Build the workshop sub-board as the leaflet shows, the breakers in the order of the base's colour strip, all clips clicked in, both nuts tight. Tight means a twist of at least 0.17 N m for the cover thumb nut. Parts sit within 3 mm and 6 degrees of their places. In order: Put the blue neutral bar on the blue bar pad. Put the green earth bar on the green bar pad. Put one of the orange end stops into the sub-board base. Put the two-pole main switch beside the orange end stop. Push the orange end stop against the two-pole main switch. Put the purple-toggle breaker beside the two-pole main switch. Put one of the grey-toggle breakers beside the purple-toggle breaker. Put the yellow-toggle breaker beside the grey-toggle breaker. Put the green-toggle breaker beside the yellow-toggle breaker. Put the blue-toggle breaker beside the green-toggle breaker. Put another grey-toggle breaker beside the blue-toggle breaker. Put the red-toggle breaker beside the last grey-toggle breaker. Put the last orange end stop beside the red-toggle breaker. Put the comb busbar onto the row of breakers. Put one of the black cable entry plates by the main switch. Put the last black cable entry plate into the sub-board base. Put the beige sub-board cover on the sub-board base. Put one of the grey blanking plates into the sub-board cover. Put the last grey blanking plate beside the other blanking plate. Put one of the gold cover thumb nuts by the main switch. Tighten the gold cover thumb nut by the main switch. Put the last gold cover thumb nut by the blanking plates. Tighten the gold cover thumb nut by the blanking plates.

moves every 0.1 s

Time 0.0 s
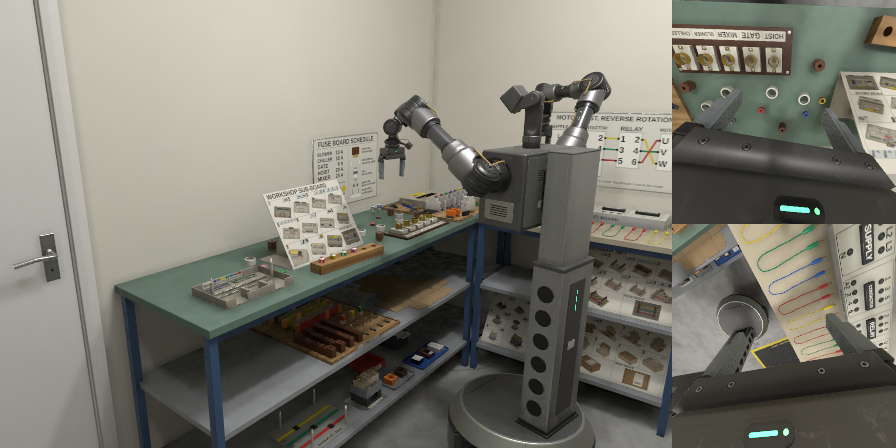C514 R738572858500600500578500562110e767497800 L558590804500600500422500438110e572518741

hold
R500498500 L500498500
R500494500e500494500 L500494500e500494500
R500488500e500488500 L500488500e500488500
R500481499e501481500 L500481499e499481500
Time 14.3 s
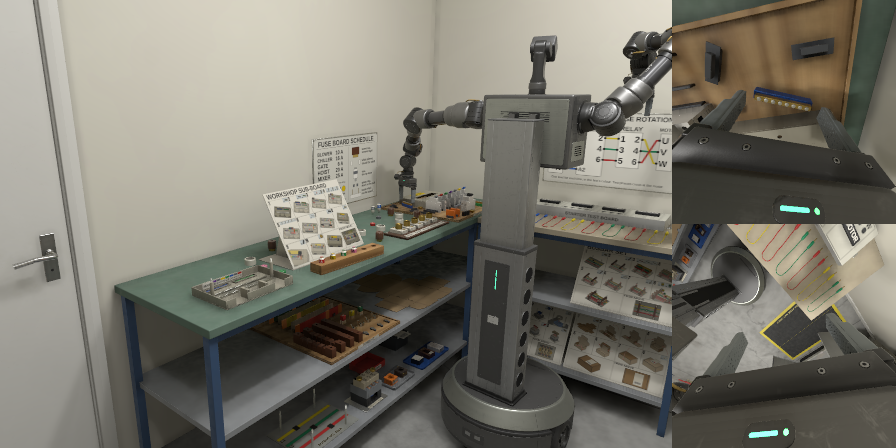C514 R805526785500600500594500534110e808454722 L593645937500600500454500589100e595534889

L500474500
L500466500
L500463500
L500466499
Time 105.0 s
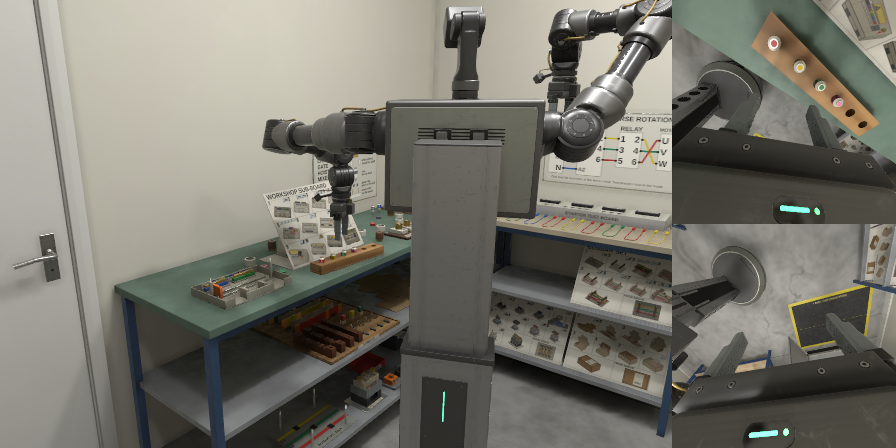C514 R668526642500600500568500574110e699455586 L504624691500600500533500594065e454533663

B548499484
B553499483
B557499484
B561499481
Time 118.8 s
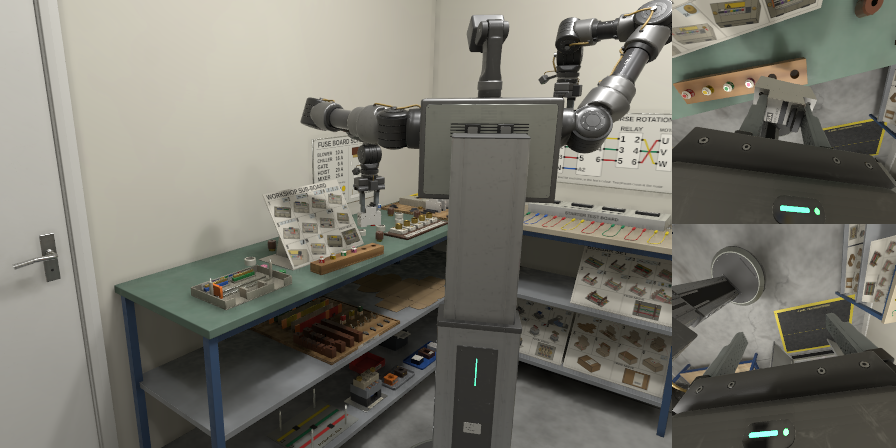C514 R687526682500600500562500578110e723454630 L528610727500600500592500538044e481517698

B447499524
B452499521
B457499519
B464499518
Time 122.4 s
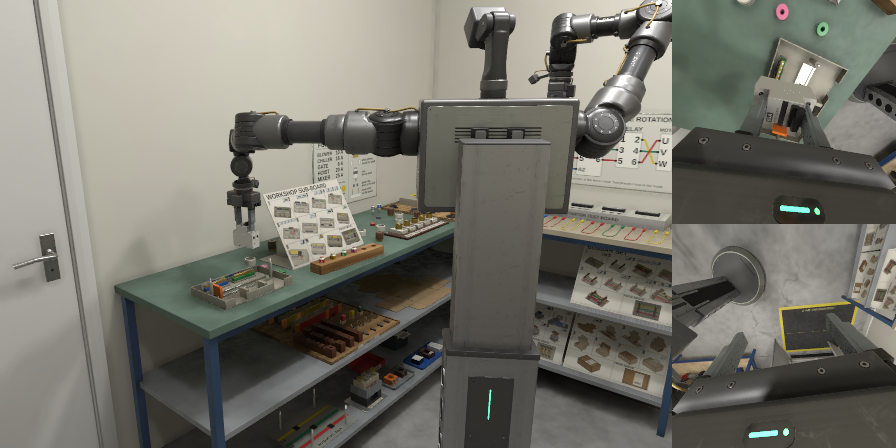C514 R672526658500600500554500584110e713455610 L422610665500600500585499448044e441525610

L465499457500511501500
L477499448500507500500
L486499444
L492499445e495505450
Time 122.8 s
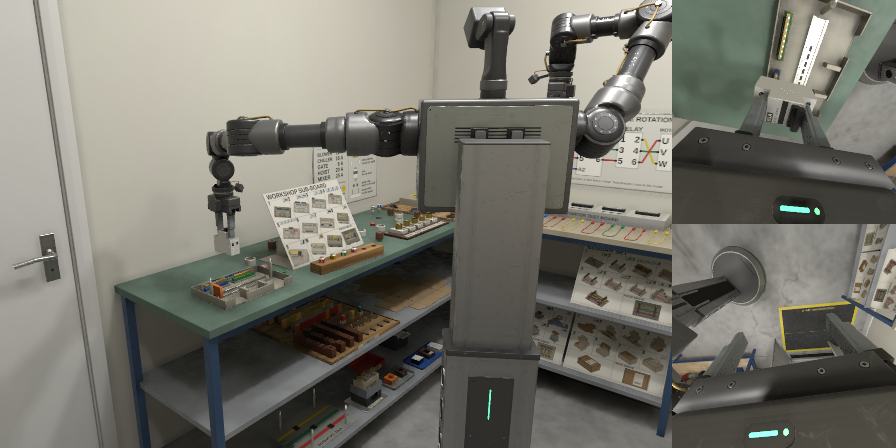C514 R671526658500600500554500584110e713455610 L408611645500600500577500437044e438528595

L495499451e498497455
L496499464e500492468
L498499478e502492480
L500499490500501500500
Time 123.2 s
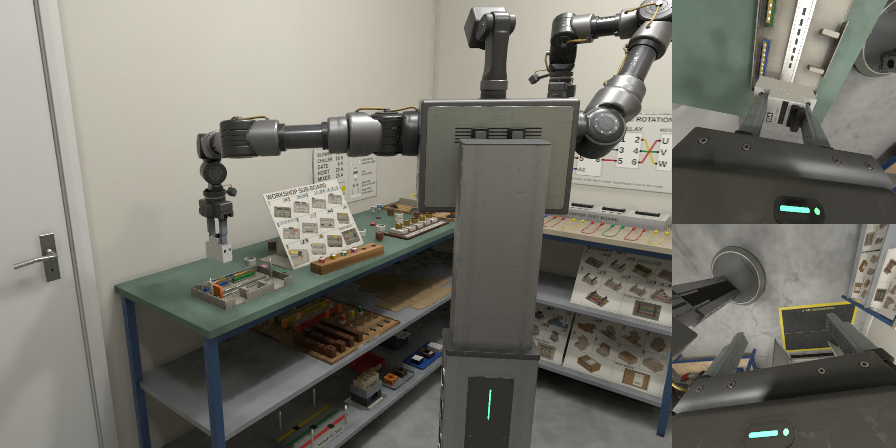C514 R671526658500600500554500584110e713455610 L406610630500600500577500437044e438526582

hold
hold
hold
hold
L503504500
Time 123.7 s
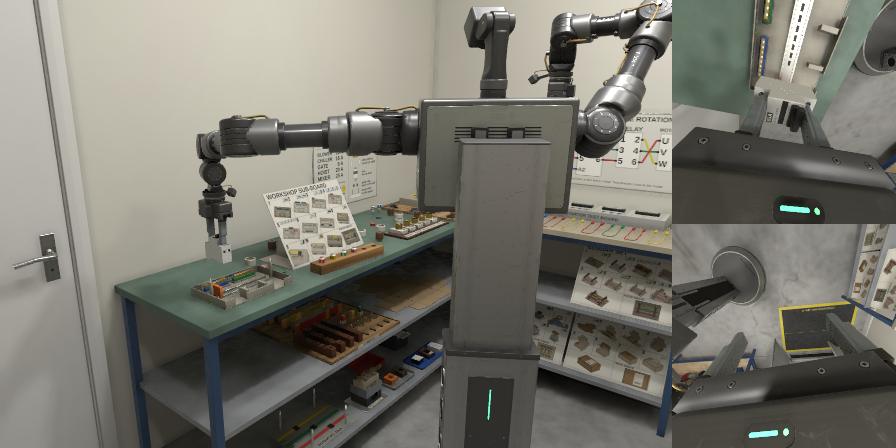C514 R671526658500600500554500584110e713454610 L406611629500600500577500436044e438526580

L506512501e500494501
L508525501500501500500e500492505
L507535500
L504539500
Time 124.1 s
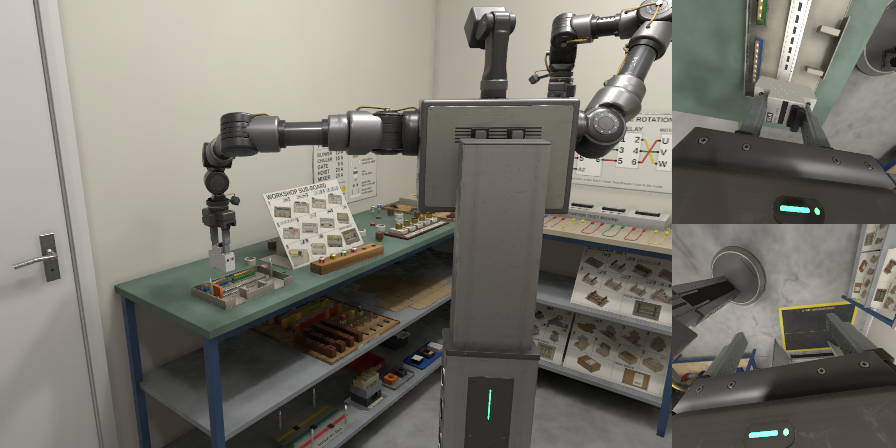C514 R672526658500600500554500584110e713455610 L409619629500600500576500435044e438524583

L501539500
L500532500
L501525499
L501517499
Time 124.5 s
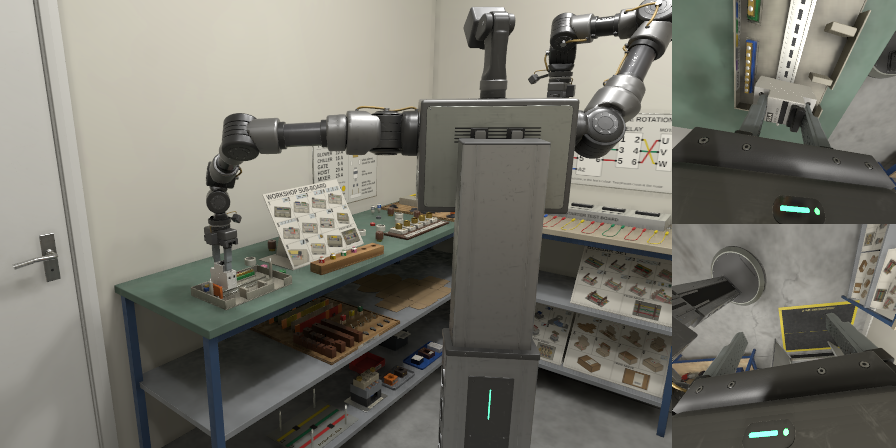C514 R671526658500600500554500584110e713454610 L409633629500600500576500435044e438526589

L501511499
L500505500
hold
hold
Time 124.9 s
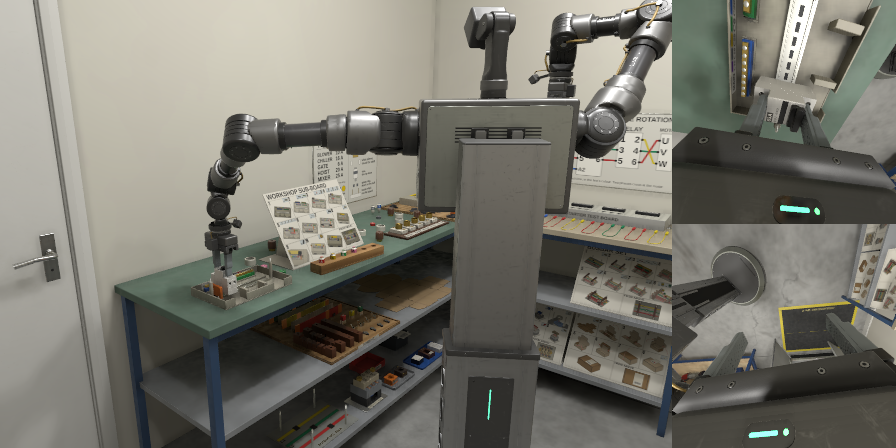C514 R671526658500600500554500584110e713454610 L409637629500600500576500436044e438527591

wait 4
L501499500
hold
hold
hold
L499500498
L497503497
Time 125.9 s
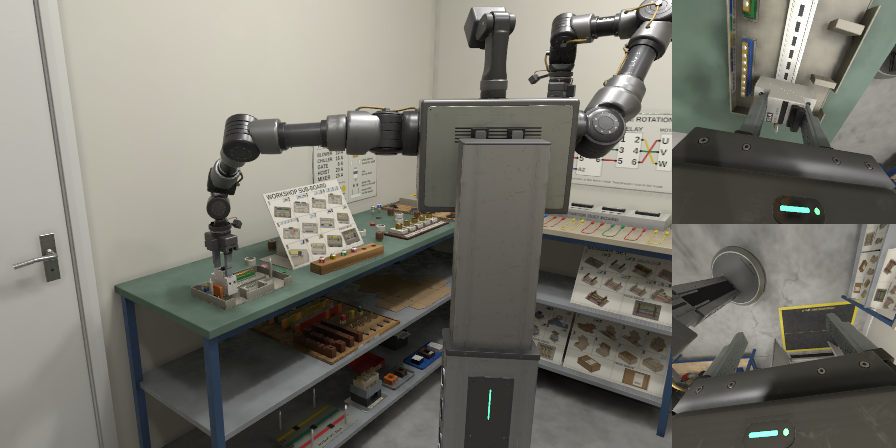C514 R672526658500600500554500584110e713454610 L409637629500600500576500436044e438527591

L497506497
L498508499
L499510500
L500511500
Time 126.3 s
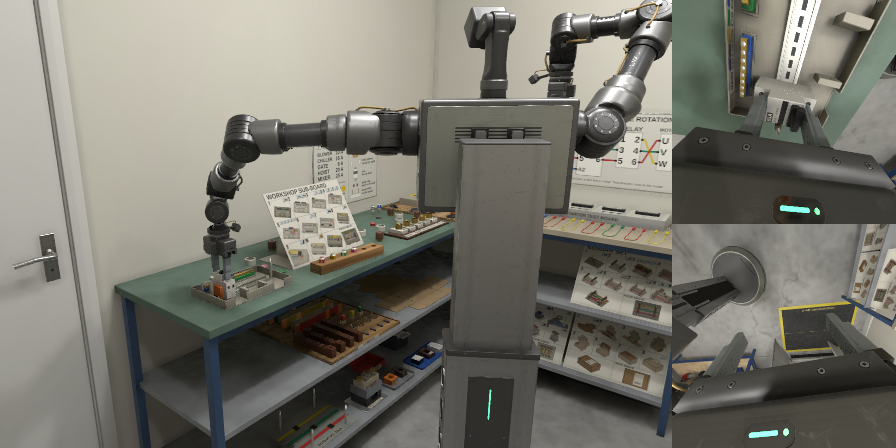C514 R672526658500600500554500584110e713454610 L408639628500600500576500436044e438528593

L501513500
L501516500
hold
hold
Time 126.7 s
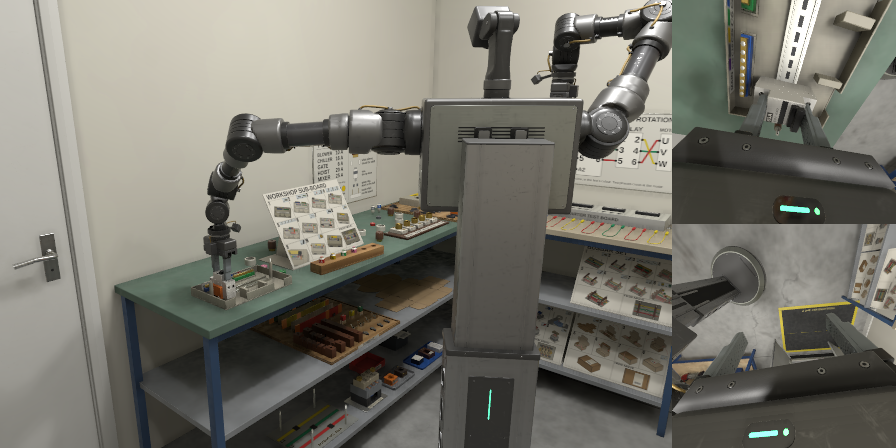C514 R673526658499600500554500584110e713454610 L408640628499600500577501436044e438528594

hold
hold
hold
L501511500
L501505500
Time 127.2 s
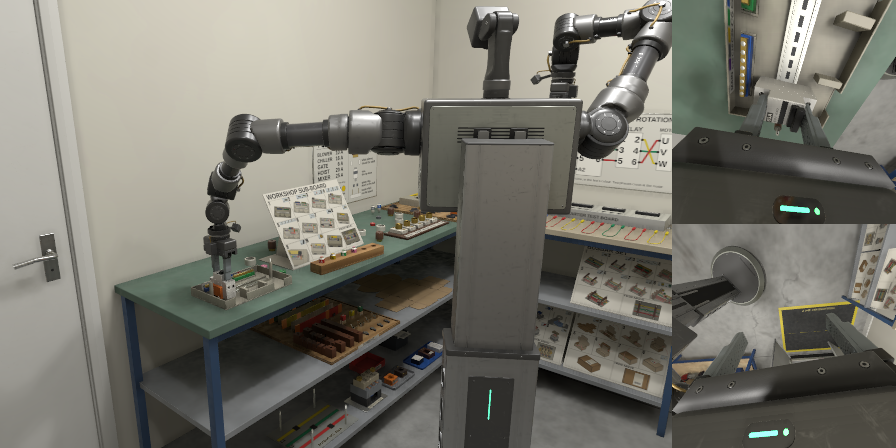C514 R673526658500600500554500584110e713455610 L408640628499600500577501436044e438528594

L501501500
L501497500
hold
L501496500
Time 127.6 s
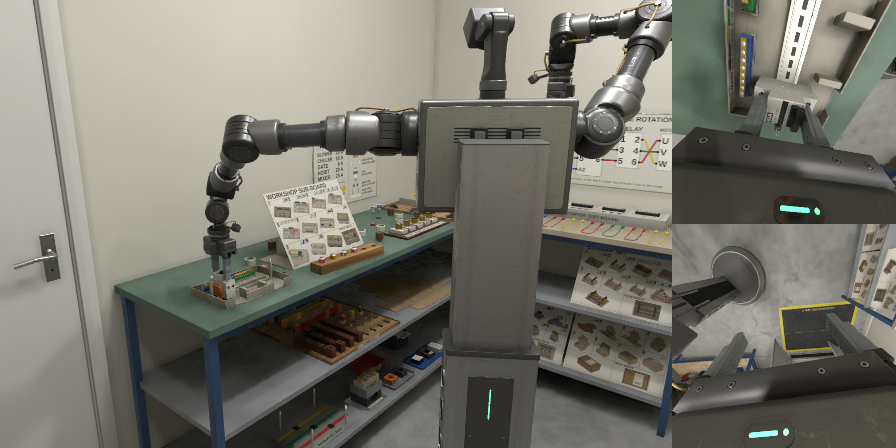C514 R671526658500600500554500584110e713455610 L408639628500600500576500436044e438528592

hold
hold
hold
hold
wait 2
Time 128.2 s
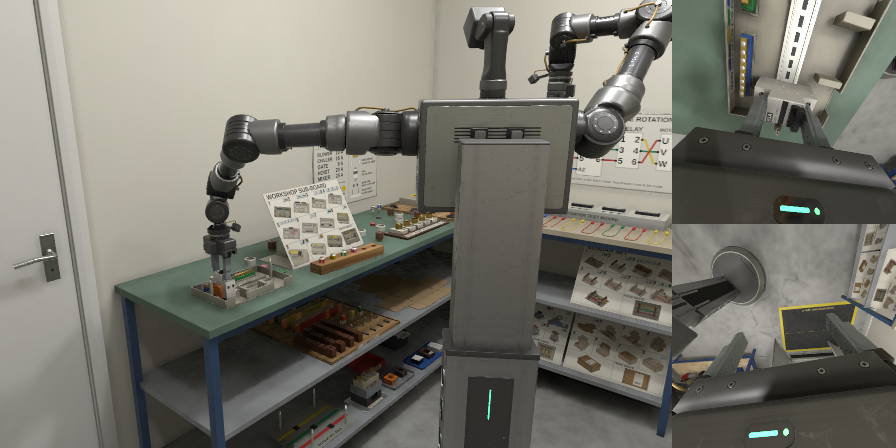C514 R671526658500600500554500584110e713454610 L408639628500600500576500436044e438527592

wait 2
L501499500500500500514
L500499500
L498496497
L495494493
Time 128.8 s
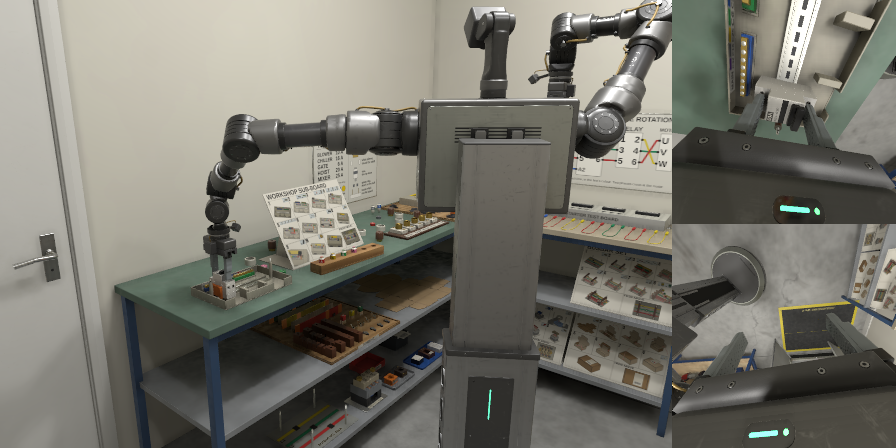C514 R672526658500600500554500584110e713454610 L408639628500600500576500436058e438527592

L490496486
L486500483
L489507486
L494515494501500500500
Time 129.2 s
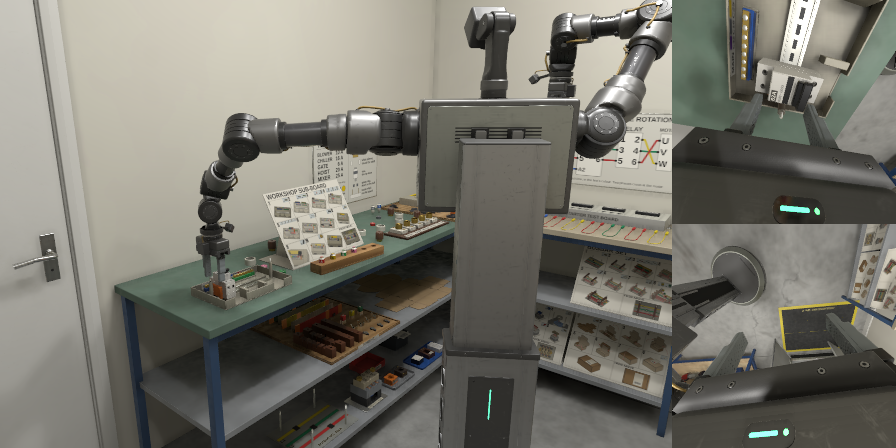C514 R672526658500600500554500584110e713454610 L403639623500600500577500436058e438527590

L499520499
L500520500500500500500
L501517500
L501513499
